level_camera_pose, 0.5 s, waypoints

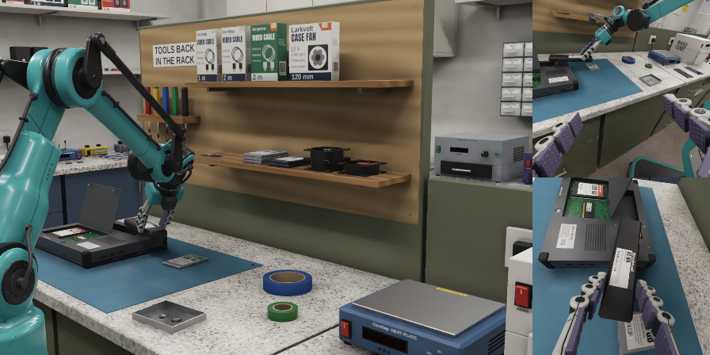R -299 367 1550, -35 75 57, 85 0 52, 47. L -698 271 1278, 93 33 15, 27 -36 -89, 116. Camera 471, 0 16 99, 100 1 0
R425592637465575557585500552047 L326568569593533515527464411116

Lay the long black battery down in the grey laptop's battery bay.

R411594669458574553578500563037 L325568569593533515527464411116
